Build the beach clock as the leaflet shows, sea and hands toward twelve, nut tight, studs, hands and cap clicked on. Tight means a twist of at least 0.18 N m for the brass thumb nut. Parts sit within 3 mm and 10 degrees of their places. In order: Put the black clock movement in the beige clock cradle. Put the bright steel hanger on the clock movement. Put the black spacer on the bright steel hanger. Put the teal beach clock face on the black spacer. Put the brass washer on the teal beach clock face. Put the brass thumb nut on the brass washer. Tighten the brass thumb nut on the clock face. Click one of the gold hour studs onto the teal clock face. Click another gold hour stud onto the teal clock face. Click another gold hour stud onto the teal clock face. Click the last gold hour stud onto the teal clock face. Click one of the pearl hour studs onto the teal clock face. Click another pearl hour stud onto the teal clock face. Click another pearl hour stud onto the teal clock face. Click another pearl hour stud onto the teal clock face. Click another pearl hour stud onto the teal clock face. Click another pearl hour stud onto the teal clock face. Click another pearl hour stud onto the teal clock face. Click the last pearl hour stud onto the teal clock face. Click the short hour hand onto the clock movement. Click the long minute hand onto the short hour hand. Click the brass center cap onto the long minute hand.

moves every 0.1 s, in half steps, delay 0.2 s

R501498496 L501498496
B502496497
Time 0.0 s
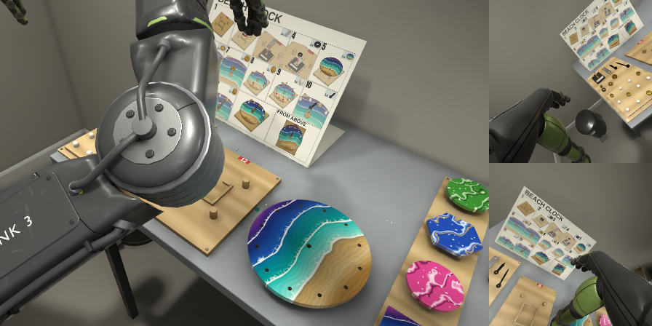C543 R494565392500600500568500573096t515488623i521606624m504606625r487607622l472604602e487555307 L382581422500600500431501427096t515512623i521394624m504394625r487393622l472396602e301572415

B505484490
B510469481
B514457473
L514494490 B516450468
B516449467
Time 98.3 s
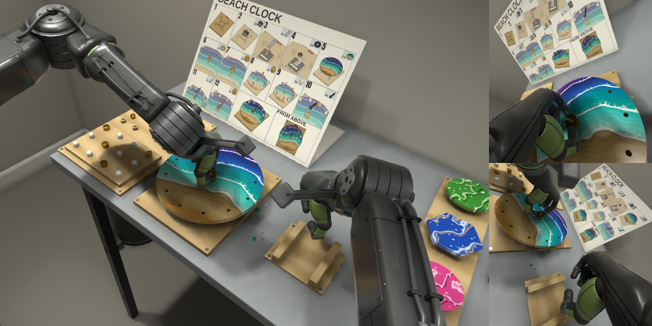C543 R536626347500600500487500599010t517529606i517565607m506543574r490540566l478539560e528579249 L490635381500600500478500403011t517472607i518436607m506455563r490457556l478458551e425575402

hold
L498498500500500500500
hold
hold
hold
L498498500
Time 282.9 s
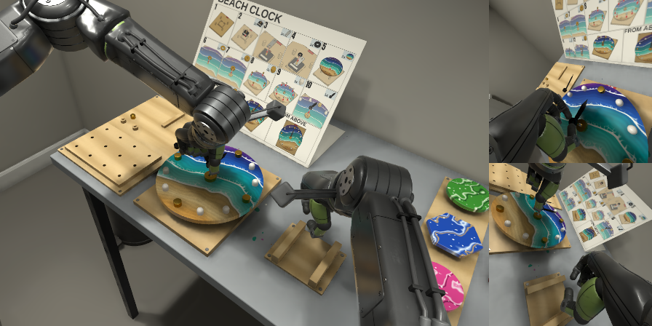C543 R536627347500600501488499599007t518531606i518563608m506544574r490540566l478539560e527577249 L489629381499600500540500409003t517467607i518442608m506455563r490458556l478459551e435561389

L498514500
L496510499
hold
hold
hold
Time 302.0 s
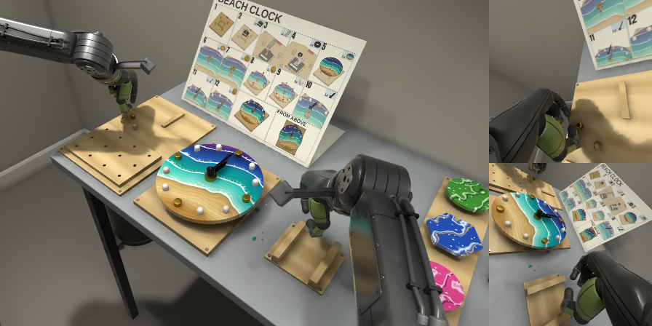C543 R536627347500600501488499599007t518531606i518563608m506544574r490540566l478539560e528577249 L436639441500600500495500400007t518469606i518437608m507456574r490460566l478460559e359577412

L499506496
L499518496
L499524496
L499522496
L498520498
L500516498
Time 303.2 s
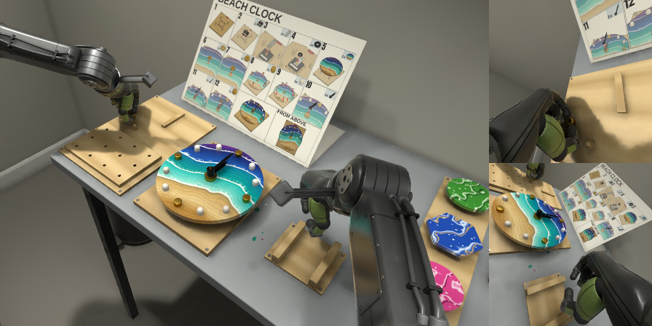C543 R536627347500600501488499599007t518531606i518563608m506544574r490540566l478539560e528577249 L436646441500600500495500400007t518469606i518437608m507456574r490460566l478460559e361579413

Lt500501500
Lt500501499i500502499
Lt501498498i501504497m500500497r500500497l501500498
L498494498
L498480498t501496499i501504499m500500497r500500497l501500497
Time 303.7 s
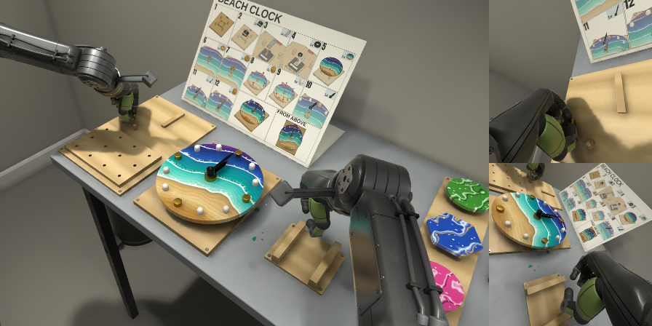C543 R536627347500600501488499599007t518531606i518563608m506544574r490540566l478539560e528577249 L436646441500600500495500400002t518466606i518442608m507456573r490460565l479460559e361579413

L500460498t500497499m500500497r500500497
L500432498m500500497l500500498
L503412492t500496498m500500497r500500497l500500498
L521416473i500504498m500500497l500500498e518464499
L540434452
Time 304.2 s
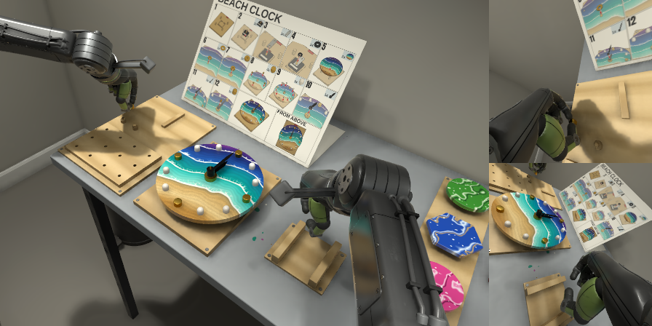C543 R536627347500600501488499599007t518531606i518563608m506544574r490540566l478539560e528577249 L436635441500600500495500400001t518466606i519443608m507456568r490460561l479460555e359577412

L557462434t500495498i501505497m500500497r500499498l500499498
L570486422
L573498417
L573500417m500499498r500499498l500499498e596468498
L571498416e599470490
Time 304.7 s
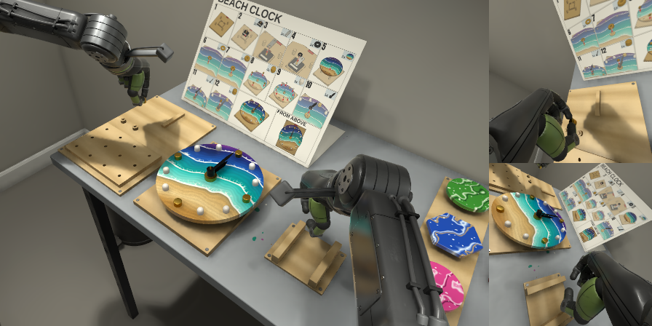C543 R536627347500600501488499599007t518531606i518563608m506544574r490540566l478539560e527577249 L452624424500600500495500400001t518465606i519443608m507456564r490459558l478459553e376567413

L571496416e600476484
L571498416r499499499e601484478
L570498418e600488472
L572498419e597490465
L570498418e596494459
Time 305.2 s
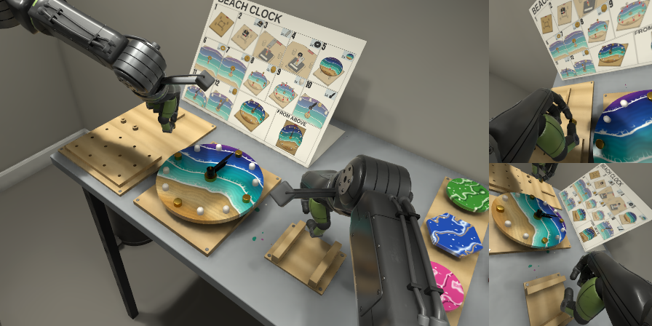C543 R536627347500600501488499599007t518531606i518563608m506544574r490540566l478539560e527577249 L472624401499600500495500400001t518465606i519443608m507455563r490458556l478458551e404561408

L566498422498500498500e586498457
L558500431e576500456
L543502450
L525502470
L508502487
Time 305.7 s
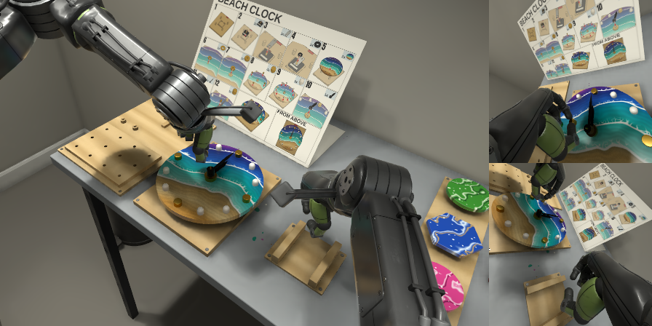C543 R536627347500600501488499599007t518531606i518563608m506544574r490540566l478539560e527577249 L489624382500600500495500400001t518465606i519443608m507455563r489458556l478458551e426560397

hold
hold
L498498500
L498498500
L496508501
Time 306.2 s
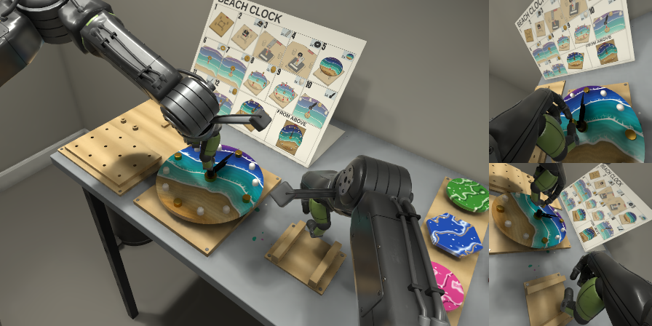C543 R536627347500600501488499599007t518531606i518563608m506544574r490540566l478539560e528577249 L491625381500600500495500400001t518465606i519443608m507455563r489458556l478458551e427560396

L493516503
L493516503
L496510501
L498504500
L498500500
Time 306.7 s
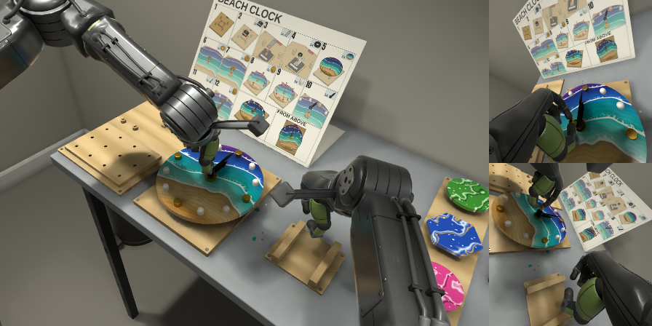C543 R536627347500600501488499599007t518531606i518563608m506544574r490540566l478539560e527577249 L490628381500600500495500400001t518465606i519443608m507455563r489458556l478458551e427562397

L498500500
hold
Li501506497r500499500
L498500500
L498502500
L498504500i501507496
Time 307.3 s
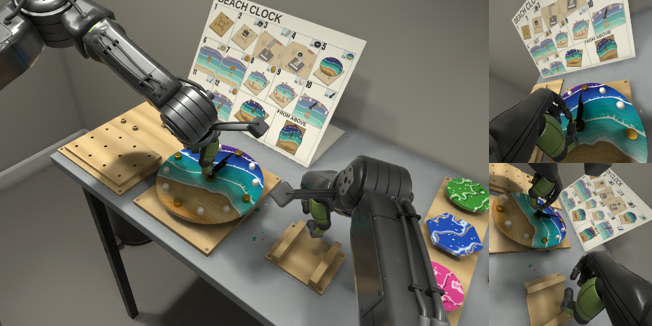C543 R536627347500600501488499599007t518531606i518563608m506544574r490540566l478539560e528577249 L490629381500600500495500400001t518465606i519443608m507455563r490457556l478458551e428562397

L498506500t501496499i501506497
L498508500t501498500i501504498m500500501
L498512500t501497499r500500501l501500501
L498514500t501496499i501505498
L498514500i500504498m500500501
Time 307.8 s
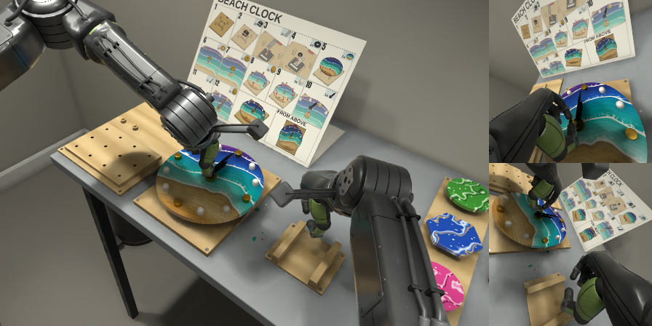C543 R536626347500600501488499599007t518531606i518563608m506544574r490540566l478539560e527577249 L490630381500600500495500400002t518466606i519443608m507455563r490457556l478458551e428563397

L498516500m500500502r500501501l500501501
hold
L498514500r500501501l500501501
hold
hold
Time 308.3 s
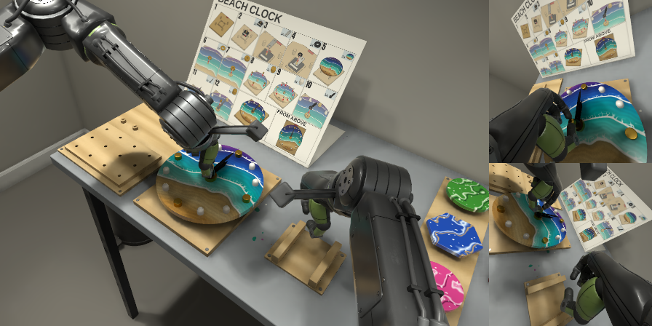C543 R536626347500600501488499599007t518531606i518563608m506544574r490540566l478539560e528577249 L490630381501600500495500400002t517466605i519442607m507455565r490458558l478460553e428564397

L498508500
L498502500
L498498500
L498494500t501497499i501503499m500500501
L498494500t500499499i500501499m500500501
L498494500t500501499i500499499m500500499
Lt500503500i500497499m500500499
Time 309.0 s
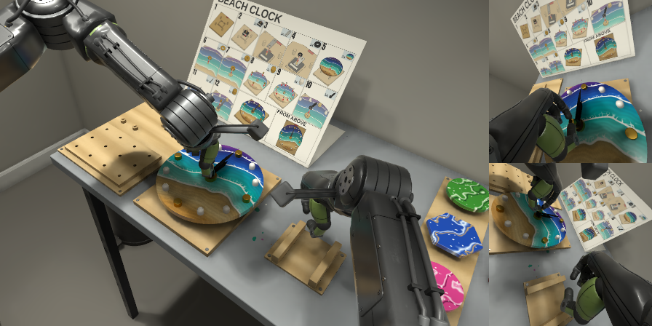C543 R536627347500600501488499599007t518531606i518563608m506544574r490540566l478539560e528577249 L490630381500600500495500400002t518466606i519443608m507455566r490458558l478460553e428563397

hold
Lt500501500i499497500m500501503r500500502l500500502
L498496500i499498501m500501505r500500503l500500503
L498482500m500500506r500500504l500500503
L496462499t500500501i500499501m500500506r500500503l500500503
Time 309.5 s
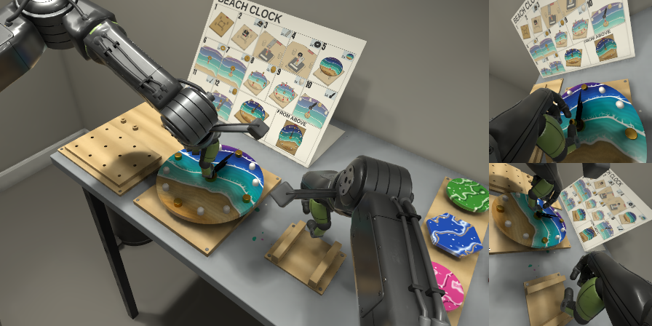C543 R536627347500600501488499599007t518531606i518563608m506544574r490540566l478539560e528577249 L490629381500600500495500400005t518468606i518439607m507456567r490458560l478460554e428563397

L491438503m500501503e487468496
L485420508m499500502r500500502e476456496
L463420518m499500501r500500502l501500501e453446502
L438436530l501500501e431448513
L419460539m500500501r500501501e419470527
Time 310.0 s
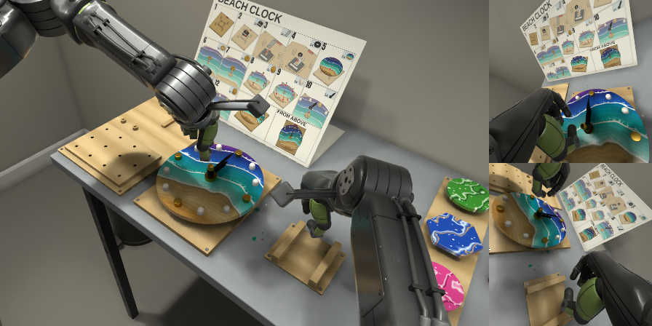C543 R536627347500600501488499599007t518531606i518563608m506544574r490540566l478539560e527577249 L488615382500600500495500400006t517468607i518438608m506457573r490459564l478460557e421553397

L409482546r500501501l500501501e413494536
L407496547e407508537
L407498547e403514533
L407498546l501500501
L407498546
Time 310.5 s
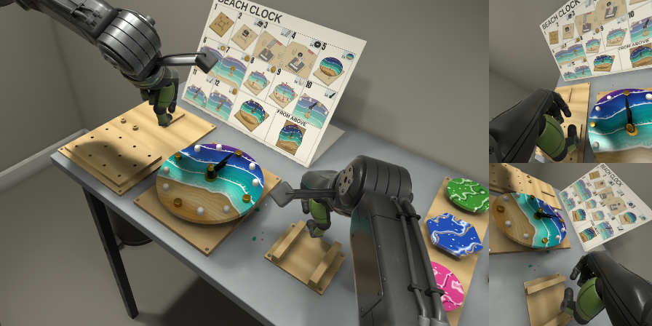C543 R536627347500600501488499599007t518531606i518563608m506544574r490540566l478539560e527577249 L468608392501600500495500400006t518468607i518438608m506457574r490459565l478461559e401550404

L412498544
L419498539
L441498529
L463498516
L483498507502498502500
